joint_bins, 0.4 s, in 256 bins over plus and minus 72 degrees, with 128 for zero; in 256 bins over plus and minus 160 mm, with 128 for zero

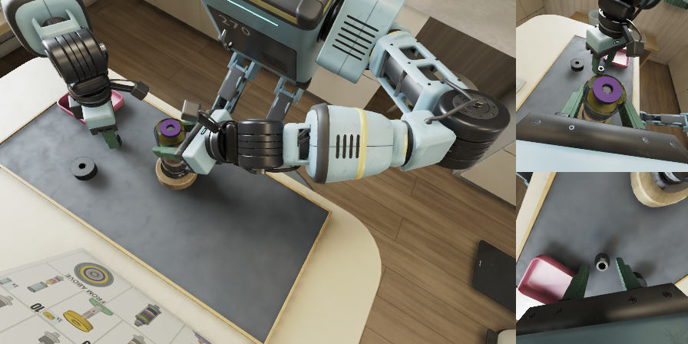R joints 127 29 -94 97 -85 89 -73, 523 -114 891, 1 0 -100, 63 77 0, 50. L joints -39 136 70 109 139 -33 132, 507 43 983, 6 -82 -57, -100 -7 -1, 57. Torso joints 343. Base. Camera 742 280 1476, -48 -11 -87, -49 86 16

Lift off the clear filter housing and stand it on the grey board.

136 127 129 127 135 132 149 116 143 129 134 122 137 114 136 104 126 128 128 128
